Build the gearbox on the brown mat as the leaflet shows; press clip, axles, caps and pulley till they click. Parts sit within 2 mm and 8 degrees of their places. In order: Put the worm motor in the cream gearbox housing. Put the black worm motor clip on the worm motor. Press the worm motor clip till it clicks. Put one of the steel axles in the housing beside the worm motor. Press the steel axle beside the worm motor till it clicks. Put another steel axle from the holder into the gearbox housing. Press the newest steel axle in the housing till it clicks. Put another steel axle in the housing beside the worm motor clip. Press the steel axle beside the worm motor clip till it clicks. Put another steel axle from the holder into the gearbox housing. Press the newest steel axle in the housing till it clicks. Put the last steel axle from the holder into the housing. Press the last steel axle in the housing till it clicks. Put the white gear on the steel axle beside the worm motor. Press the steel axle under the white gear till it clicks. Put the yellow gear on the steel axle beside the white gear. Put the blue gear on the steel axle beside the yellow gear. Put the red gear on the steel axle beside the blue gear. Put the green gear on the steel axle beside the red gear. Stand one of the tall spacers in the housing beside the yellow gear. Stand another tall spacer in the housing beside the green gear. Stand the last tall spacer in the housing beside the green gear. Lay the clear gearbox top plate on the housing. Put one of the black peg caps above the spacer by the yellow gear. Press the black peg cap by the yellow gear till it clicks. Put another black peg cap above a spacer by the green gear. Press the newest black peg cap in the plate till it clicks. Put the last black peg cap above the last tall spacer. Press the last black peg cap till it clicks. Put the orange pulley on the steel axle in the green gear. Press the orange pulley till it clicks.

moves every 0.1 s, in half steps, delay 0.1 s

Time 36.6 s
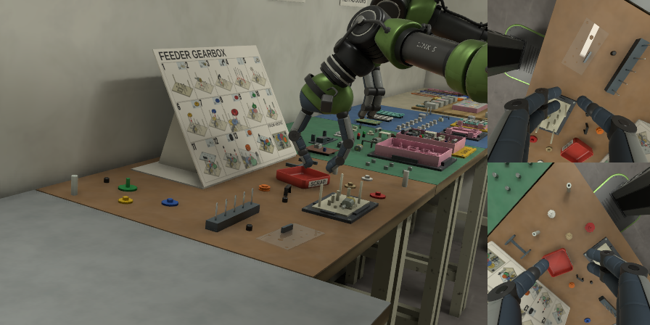C514 R564553596500600500537500407053t500463646i512533647m488533647e656515568 L538567528502600501401502517024t500521645i512481647m488480647e601512452

R430548450498554500500t500506500i500495500m500495500 L393492409499456504500
R432550450498554500500t500505500i500496500m500496500 L393496409499456504500
R432552450498556500500t500507498i500494499m500494499 L401500416498460501500
R434552451500556500500t500502499i500498500m500498500 L415504427498466501500
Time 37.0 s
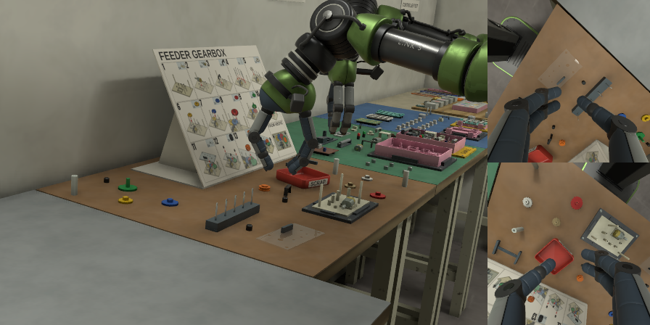C514 R552562588501600499506499400037t500472646i512526646m488526646e641516570 L520565513501600501400501492024t500521645i512481647m488480647e605512459

R436554451500554500500 L435506445498474501500
R438554452500552500500t500498501 L454508462499480504500
R443552455498550501500 L475506477
R448548460498546501500
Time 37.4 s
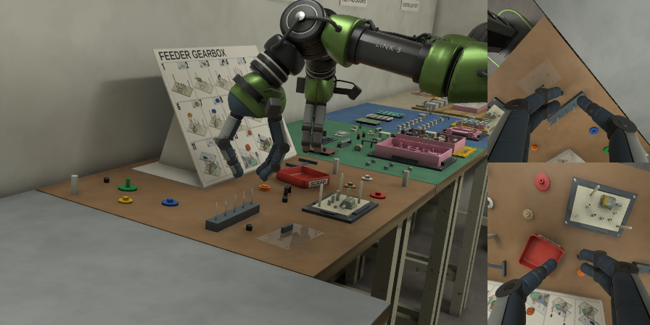C514 R541571579501600499475499403034t500474645i512525646m488525646e624514569 L509567504500600501403500476024t500521645i512481647m488480647e603514467

R458542469500540502500
R467534475500532500500
R478524482500522500500
R484516488498516500500
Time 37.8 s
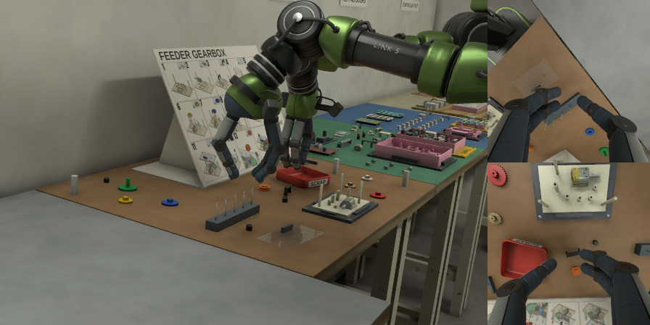C514 R534579574500600499454499411034t500473646i512525646m488525646e612510567 L508567503499600500403500475024t500521645i512481647m488480647e602514467

R493510494
hold
R502500499
hold
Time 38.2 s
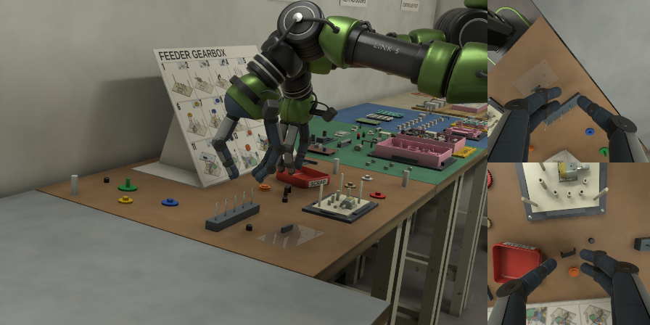C514 R532580573500600498449498414034t500473646i512525646m488525646e608509567 L508567503499600500403499475024t500521645i512481647m488480647e602514467

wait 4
R504498501
hold
hold
hold
R497510503500502500500
R492522506500504500500
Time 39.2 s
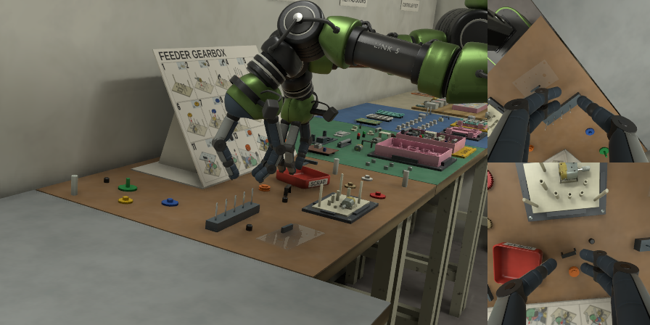C514 R532580573500600498449498414034t500473646i512525646m488525646e608509567 L508567503499600500403499475024t500521645i512481647m488480647e602514467

R488532507500506500500
R488536507501506502500
R492536506
R499536504
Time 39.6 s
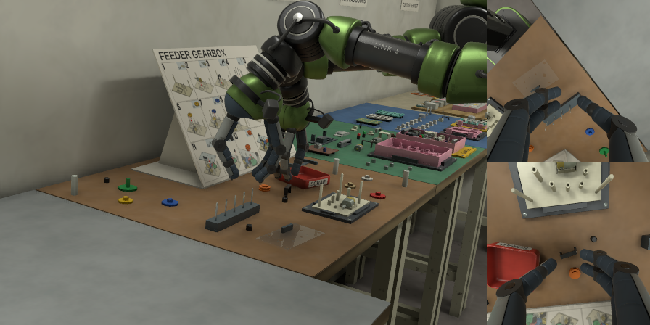C514 R530585574500600498447498415034t500473646i512525646m488525646e604508567 L508567503499600500403499475024t500521645i512481647m488480647e602514467

R501528502
R502522500
hold
hold
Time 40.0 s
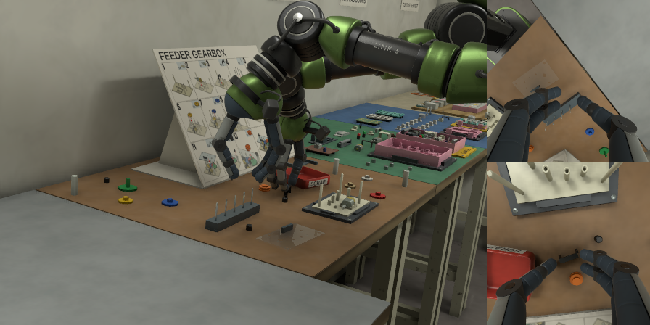C514 R530590574499600498446498416034t500473646i512525646m488525646e602507567 L508567503499600500403499475024t500521645i512481647m488480647e602514467

hold
hold
Rt500506500i500495500m500495500
hold
hold
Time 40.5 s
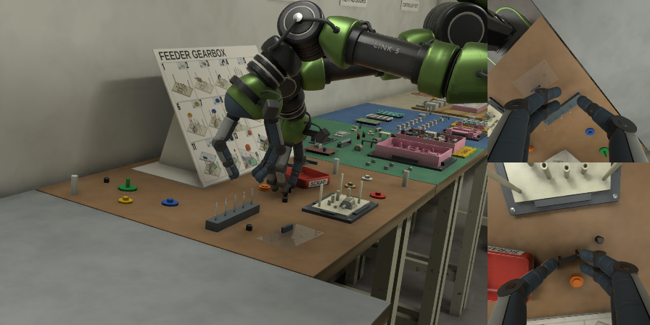C514 R530591574499600498446498416030t500476646i512523646m488523646e602506567 L508567503499600500403499475024t500521645i512481647m488480647e602514467

Rt500503499
Rt500506498i500496499m500497499
Ri500495499m500497499
R502496500t500506498i500493498m500496499
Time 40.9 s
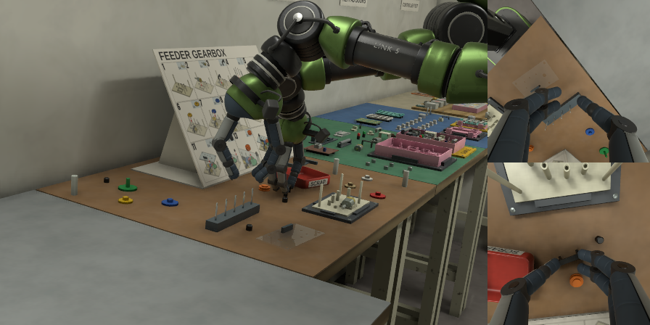C514 R530591574499600498446498416024t500480645i512522647m488519646e602507567 L508567503499600500403499475024t500521645i512481647m488480647e602514467

R502492500
R502484500
R502474500i500492498
R502468499
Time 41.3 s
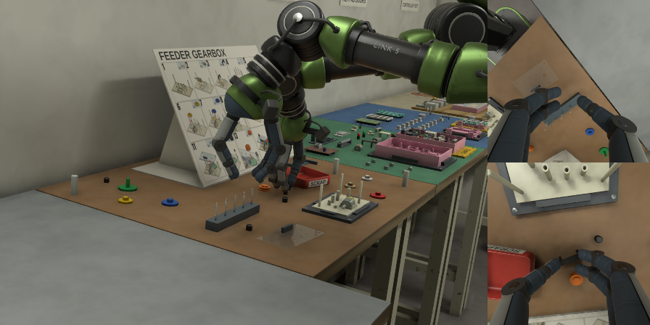C514 R530589574499600498446498416021t500480645i512522647m488516645e603507567 L508567503499600500403499475024t500521645i512481647m488480647e602514467

R502466499
R502472499
R502482500
hold
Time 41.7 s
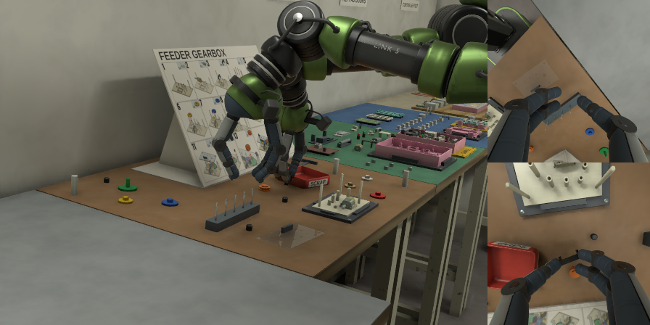C514 R530584574499600498446498416021t500480645i512522647m488516645e604508567 L508567503499600500403499475024t500521645i512481647m488480647e602514467

hold
hold
R504484499500496500500
R507468496500492500500
R515456489500478500500
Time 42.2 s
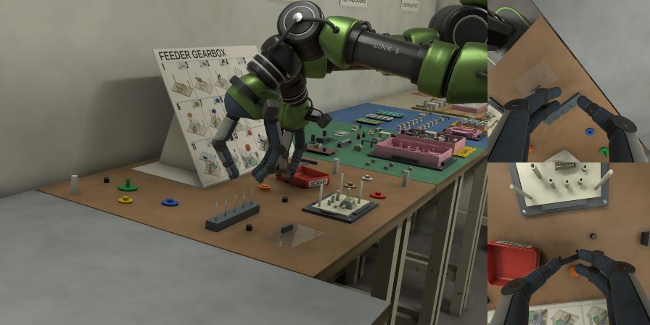C514 R530583574499600498447498415021t500480645i512522647m488516645e605508567 L508567503499600500403499475024t500521645i512481647m488480647e602514467

R525456483498462500500
R540460471498442500500
R555468460500430498500
R568480449500420498500
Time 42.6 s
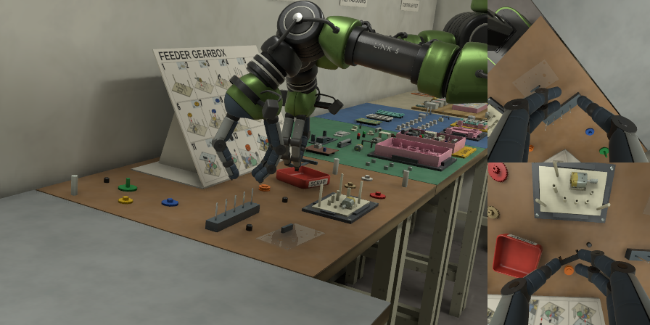C514 R534576571500600497468498405021t500480645i512522647m488516645e612510567 L508567503499600500403500475024t500521645i512481647m488480647e602514467

R574492444500416498500
R576508443500414500500
R576518445500414500500
R571528448500418500500
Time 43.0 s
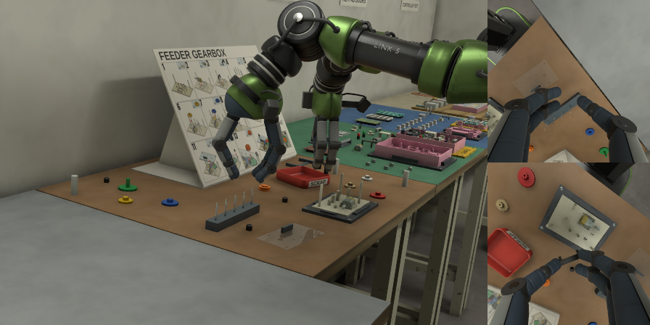C514 R546575562502600499516499401021t500480645i512522647m488516645e629515567 L508567503499600500403499475024t500521645i512481647m488480647e602514467

R563534454500424500500
R548536465498438500500
R535532474498452500500
R522526485498466500500
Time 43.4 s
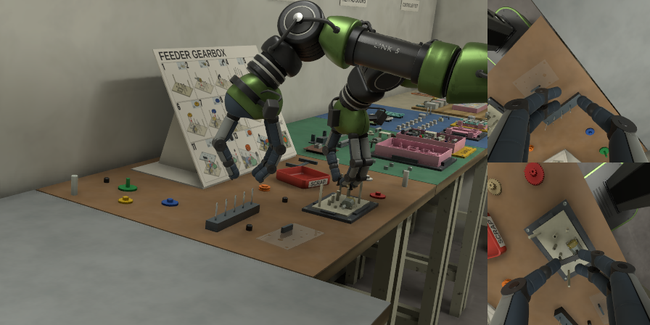C514 R556580554503600500555498417021t500480645i512522647m488516645e643516571 L508567503499600500403499475024t500521645i512481647m488480647e602514467

R513520491500476500500t500504499i500491497
hold
hold
hold
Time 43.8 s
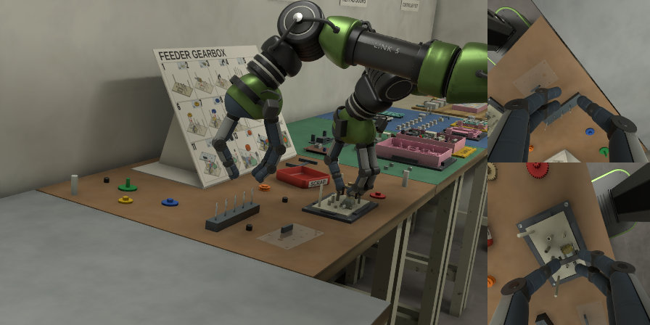C514 R558584553503600500566498425021t500480645i512521647m488516645e647516572 L508567503499600500403499475024t500521645i512481647m488480647e602514467

hold
R502502499498500500500
R502506499498498500500
R502508499
R502508499
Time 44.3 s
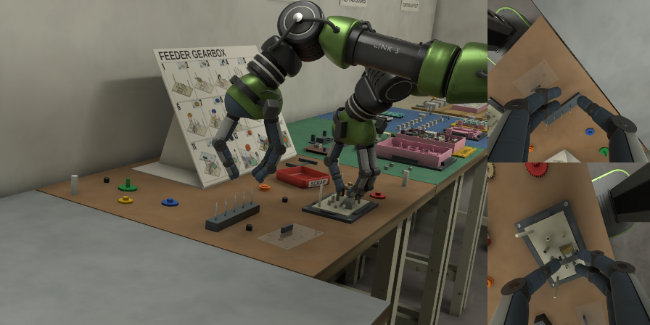C514 R558584552503600500567497426021t500480645i512521646m488516645e647516572 L508567503499600500403499475024t500521645i512481647m488480647e602514467

R502506499
R502506499
R500506500
R502508500
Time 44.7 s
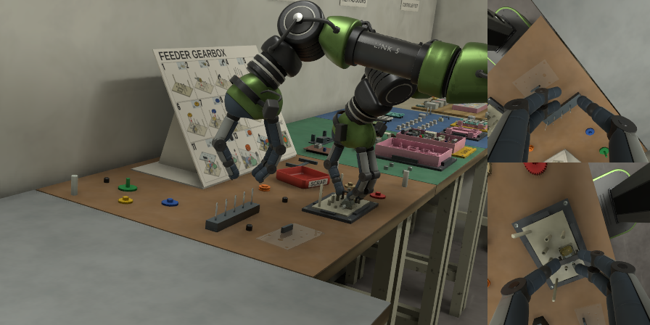C514 R558586552503600500567497426021t500480645i512521646m488516645e647516572 L508567503499600500403499475024t500521645i512481647m488480647e602514467

R502510500
R502512500
R502510499
R500508498
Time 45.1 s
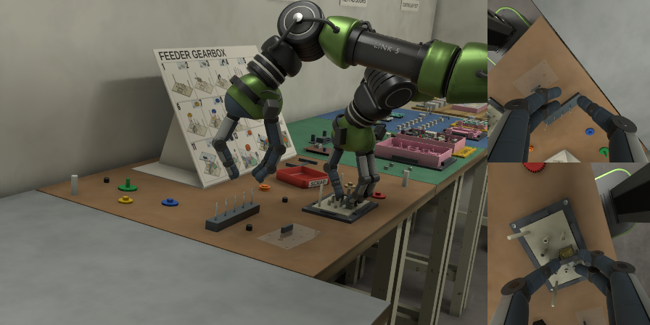C514 R558588552503600500567497426021t500480645i512521646m488516645e647516572 L508567503499600500403499475024t500521645i512481647m488480647e602514467

hold
hold
R502500500
hold
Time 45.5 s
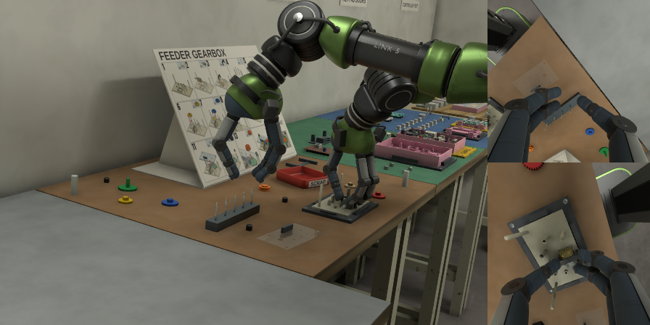C514 R558588552503600500567498426021t500480645i512521646m488516645e646516572 L508567503499600500403499475024t500521645i512481647m488480647e602514467

hold
Rt500502500i500496499
Rt500499500i500499500
Rt500498500i500501500m500502500
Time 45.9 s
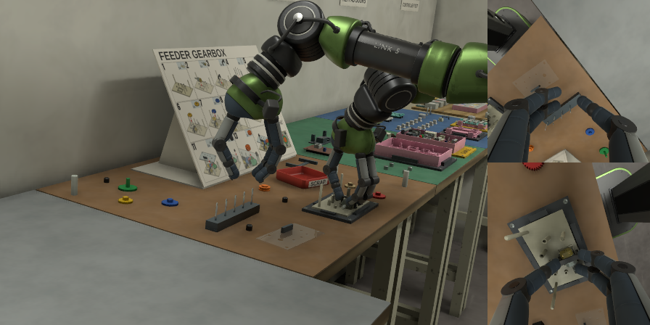C514 R558588552503600500567498426022t500480645i512522647m488516645e646516572 L508567503499600500403499475024t500521645i512481647m488480647e602514467

Rt500497500i500503500m500503500
Rt500497500m500503500
hold
Rt500497501i500499500
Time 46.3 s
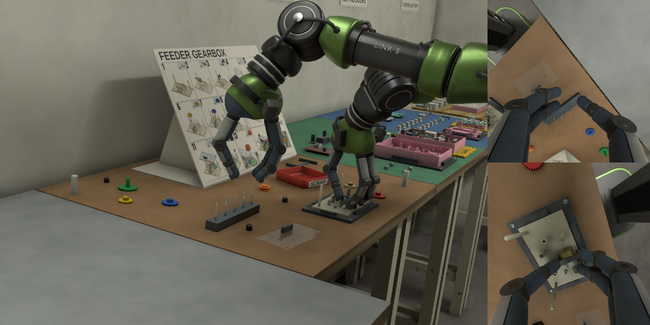C514 R558588552503600500567498426025t500479644i512524647m488518645e646516572 L508567503499600500403499475024t500521645i512481647m488480647e602514467

Rt500496501
R500498500
R502494500501500502500t500495501
R502490499503500505500t500495501
R502484499506500508500t500495501
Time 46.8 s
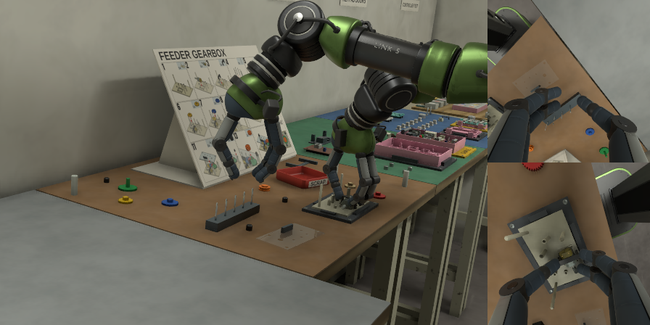C514 R558588552503600500567498426026t500479645i512523647m488519645e646516572 L508567503499600500403499475024t500521645i512481647m488480647e602514467

R507484496508500510500
R515486489510500511500m500502500
R525490482510500511500t500501500m500503501
R533494475510500511500m500504501
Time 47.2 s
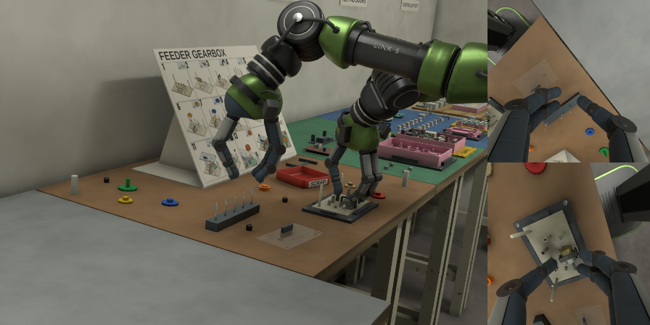C514 R559586552498600504567504426030t500474645i512523647m488519645e648515573 L508567503499600500403499475024t500521645i512481647m488480647e602514467

R532500477510500511500
R527504484508500508500
R515506489
R507506496
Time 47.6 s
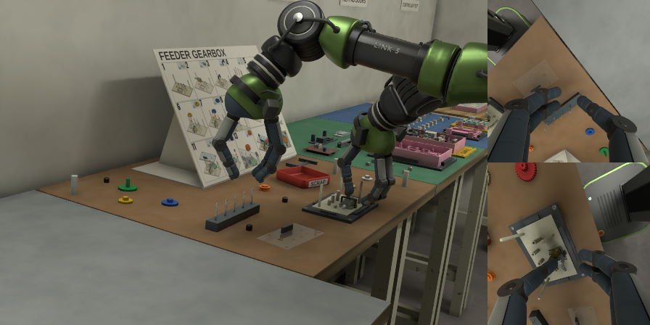C514 R564585548492599509566512426031t500475645i512523647m488523646e651515576 L508567503499600500403499475024t500521645i512481647m488480647e602514467

R502512499
R502518500
R504526501
R505536503500500500500
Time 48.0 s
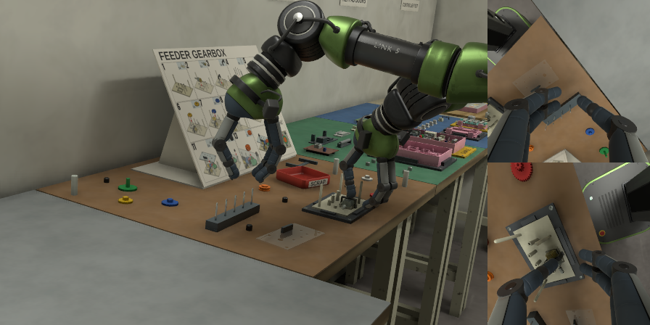C514 R564586548491599510566514426030t500476645i512523647m488523646e651515576 L508567503499600500403499475024t500521645i512481647m488480647e602514467

R506538501
Rt500499502
R507536504
R505534503
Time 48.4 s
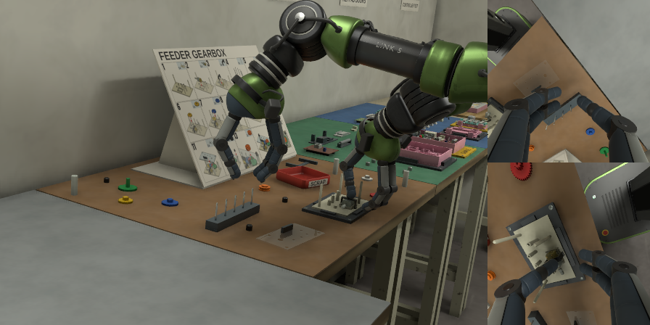C514 R564587548488598513566517427031t500475643i512523647m488523646e650515576 L509567503499600500403499475024t500521645i512481647m488480647e602514467

Rt500500504
hold
R505532503
R505522503t500499504
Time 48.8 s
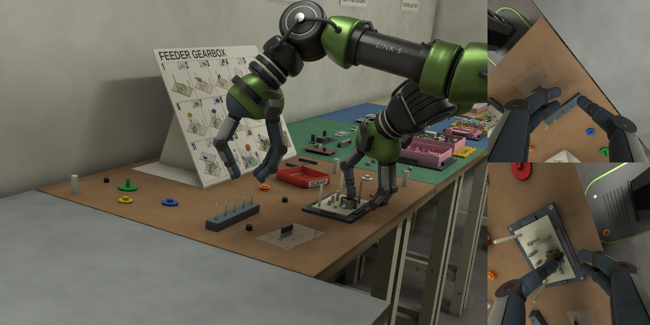C514 R564587548487598513565518427030t500476644i512523647m488523646e650515576 L509567503499600500403499475024t500521645i512481647m488480647e602514467

R503510503
R501498502
R500486502
R500472500
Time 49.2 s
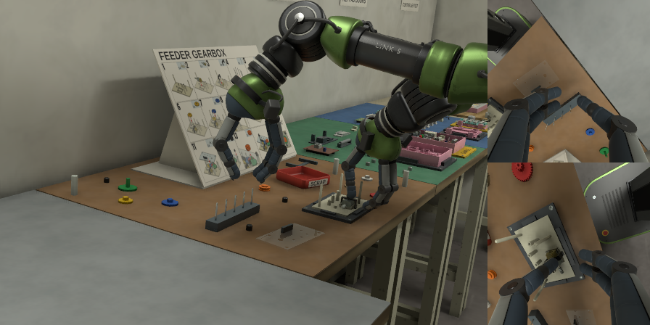C514 R564586548488599512566517427030t500476647i512523647m488523646e651515576 L508567503499600500403499475024t500521645i512481647m488480647e602514467

R500456500t500499500
R502448499t500500498
R504448499
R502464500
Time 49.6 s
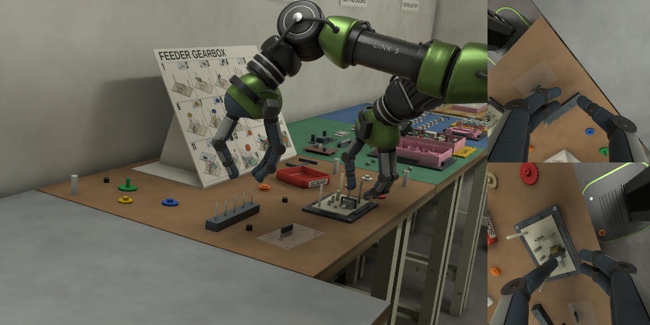C514 R564581548491599511566514426031t500475647i512523647m488523646e652515576 L508567503499600500403499475024t500521645i512481647m488480647e602514467

R502482500t500500499
hold
hold
hold
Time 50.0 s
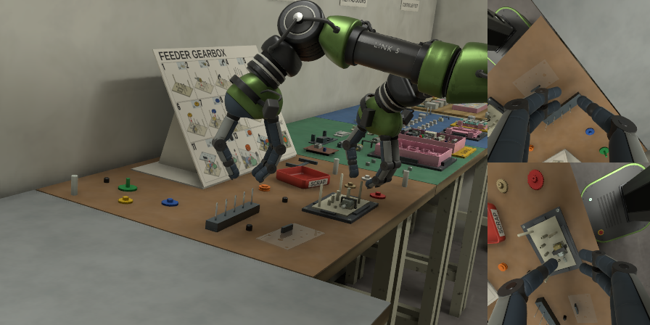C514 R564576548491599510566514426031t500475646i512523647m488523646e652515577 L508567503499600500403499475024t500521645i512481647m488480647e602514467

R505486512 L503500513503506497500t500495500i500506500m500505500
R507474529500504500500 L505502530506512493500
R514464559498510500500 L507504553511520488500t500495500m500505500
R519464587497516497500 L509506572514526485500t500499499i500502499m500502499
R526470610495520497500 L507508586515532481500t500495499i500504499m500504499
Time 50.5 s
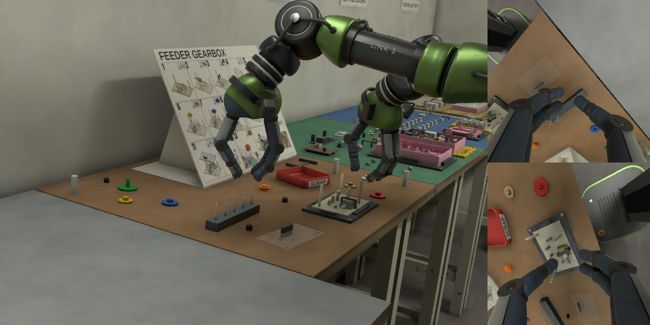C514 R565573552491599510565513425031t500475646i512523647m488523646e655515578 L509567507503600503402503481014t500517645i512486647m488485647e600514468

R528474620495522497500 L508510593516536477500t500499500i500502500m500501500
R530480627495522497500 L509512595516538477500t500496499i500503499m500503499
R530482629497522497500 L510514593516536475500t500494498i500505498m500505498
R532486629497524497500 L508516584514534479500t500500501i500499500m500500501
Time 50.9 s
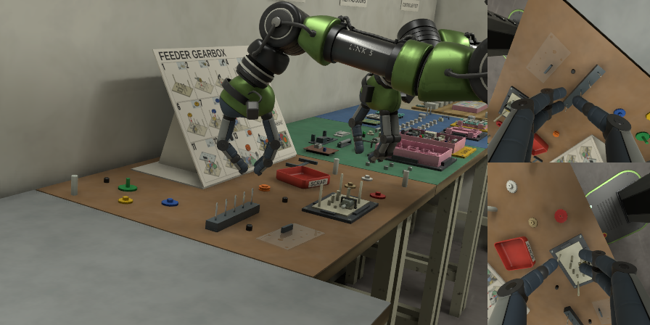C514 R569568571495600507556509417031t500475646i512523647m488523646e665513577 L510569522516598510401516501009t500514645i512488646m488487646e592515472

R530488629497524497500 L506516574511528480500
R530490629497524497500 L505518555508522484500m500497501
R530492629497522497500 L505516536507516487500i500498501m500499500
R530494629497522497500 L503510519
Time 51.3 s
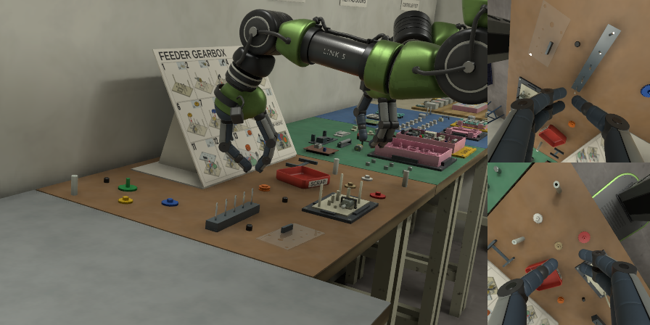C514 R574566593497600505544505410031t500475646i512523647m488523646e669512569 L511572535530595512406527520009t500513646i512488646m488487647e583516477

R530498627496522499500
R529502616496522499500
R524504603496520499500
R518506579499514498500 L502500499
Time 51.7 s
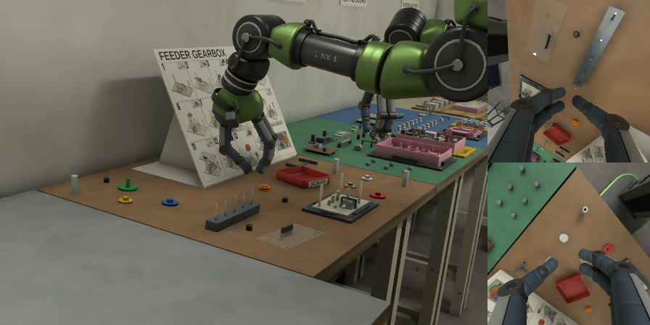C514 R579566614499600501532502405031t500475646i512523647m488523646e663513561 L512573538533594513408529524010t500514646i512487647m488487646e581515479

R513506555499510498500
R509506529
R505502514
hold
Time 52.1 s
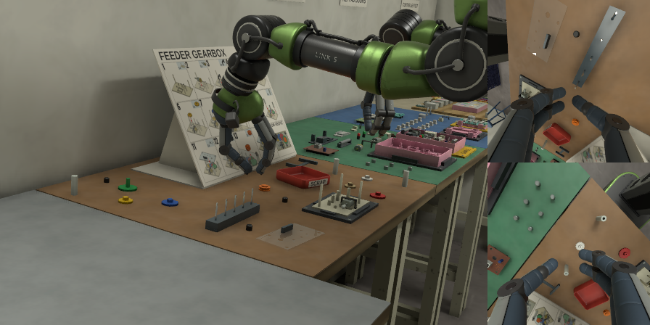C514 R581567625500600500525500403031t500475646i512523647m488523646e657514561 L512573538533594513407529524010t500514646i512487647m488487646e581515479

hold
R500500498
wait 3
R500500498
hold
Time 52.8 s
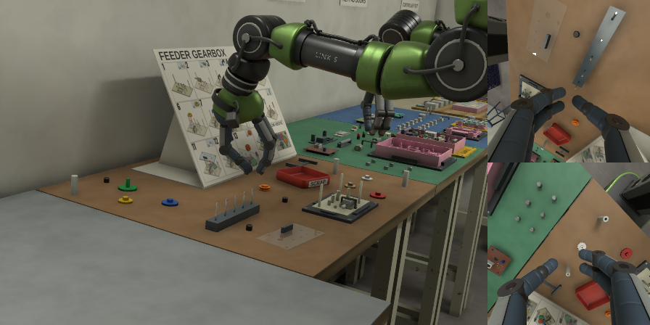C514 R581567626500600500525500403031t500475646i512523647m488523646e657514561 L512573538533594513407529524010t500514646i512487647m488487646e581515479

hold
R500498498 L503512505
L504526509
L503536513
L503538511
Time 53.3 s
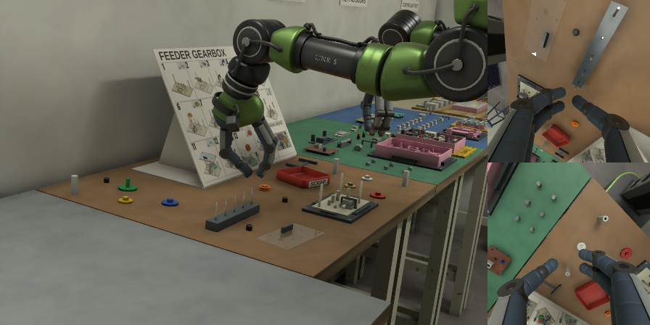C514 R581567626500600500525500403031t500475646i512523647m488523646e657514561 L512576539533594513407529524010t500514646i512487647m488487646e581515479

L502538509
L503536503
L502530500
L502522499
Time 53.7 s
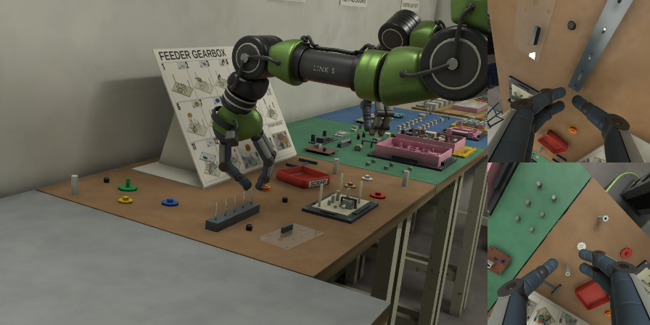C514 R581567626500600500525500403031t500475646i512523647m488523646e657514561 L512582540533593513408530524010t500514646i512487647m488487646e580515480

L500512500
hold
hold
hold
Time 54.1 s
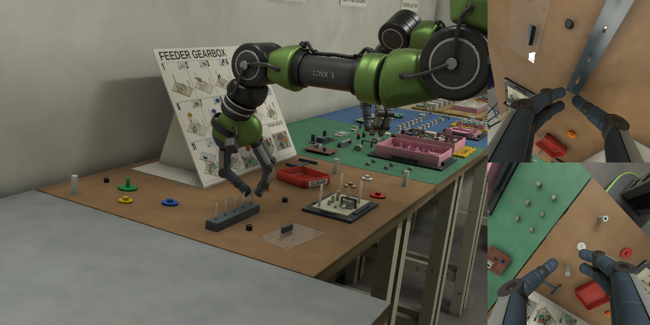C514 R581567626500600500525500403031t500475646i512523647m488523646e657514561 L512585540533594513407529524010t500514646i512487647m488487646e580515480

Lt500495500i500504500m500504500
Lt500494500i500505500m500505500
Li500505500
Lt500495500i500505500m500505500
L502498499i500505500m500505500
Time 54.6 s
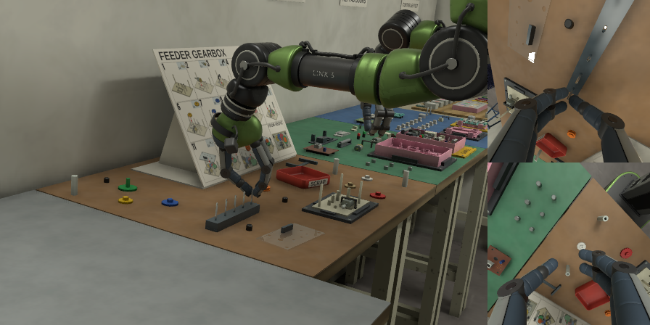C514 R581567626500600500525500403031t500475646i512523647m488523646e657514561 L512585540533594513407529524000t500508646i512492647m488491647e580515480

L502494499t500498499i500502499m500501499
L502488499t500498499
L500478498t500497499i500502499m500501500
L500468500
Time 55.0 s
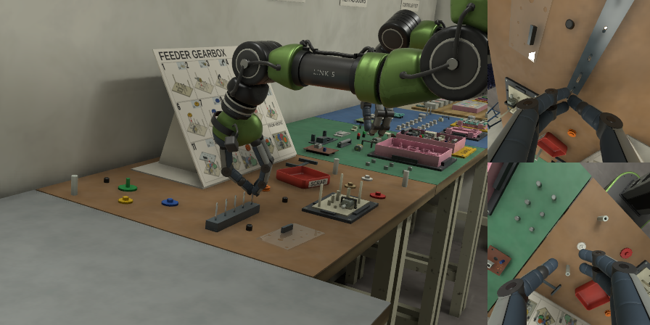C514 R581567626500600500525500403031t500475646i512523647m488523646e657514561 L512584540533594513407529524000t500506646i512493647m488494646e580515480

L495460503i500503499
L492458506500498500500
L490468506500486500500
L493482502500472500500
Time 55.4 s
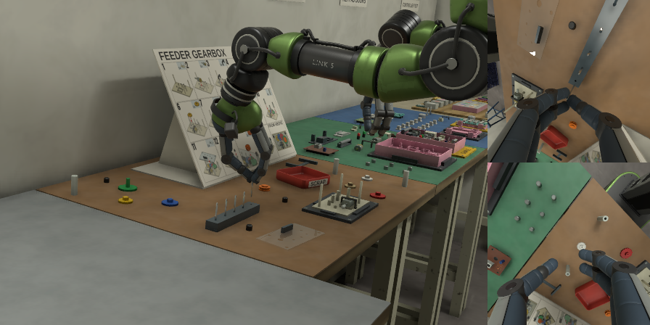C514 R581567626500600500525500403031t500475646i512523647m488523646e657514561 L511577541533594513407529523000t500506646i512493647m488495647e580515480

L496492501500462500500
L498496500500458500500
L498498500500458500500
L498498500500458500500
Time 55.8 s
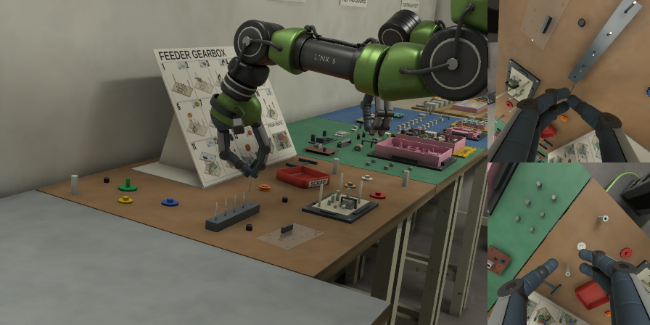C514 R581567626500600500525500403031t500475646i512523647m488523646e657514561 L510576542529594520404529503000t500506646i512493647m488495647e580515480

L498498500500458500500
L498496500500456500500
L500496500500456500500
L500496500500456500500
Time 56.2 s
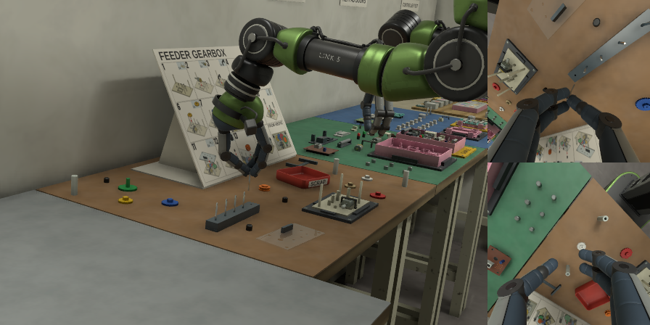C514 R581567626500600500525500403031t500475646i512523647m488523646e657514561 L509576542524593526407530480000t500506646i512493647m488495647e582515479

L500498500498458500500
L498498500498460500500
L498498500500472500500
L500498500500484500500
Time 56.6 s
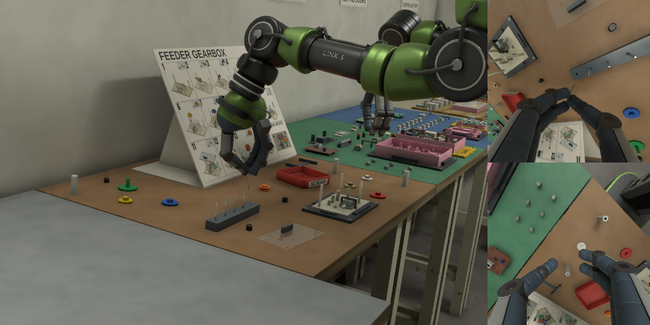C514 R581567626500600500525500403031t500475646i512523647m488523646e657514561 L509575542517594531414529457000t500506646i512493647m488495647e582515479

hold
hold
hold
L509484498
L519468497
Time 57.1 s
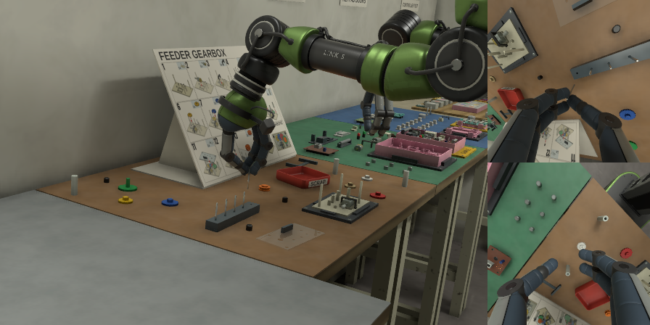C514 R581567626500600500525500403031t500475646i512523647m488523646e657514561 L509575542516594532416530454000t500506646i512493647m488495647e582515479

L547458495500496502500
L574458494500494502500
L598470494500490502500
L612482497500490502500
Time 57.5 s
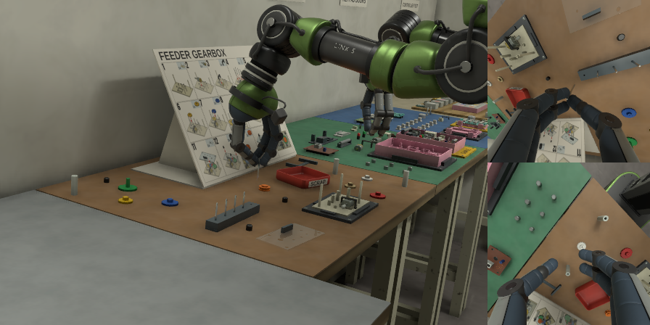C514 R581567626500600500525500403031t500475646i512523647m488523646e657514561 L515570542514594532417529452000t500506646i512493647m488495647e586516476

L617498502500490502500
L617512511500490502500
L611526519500490502500
L602538528500492502500
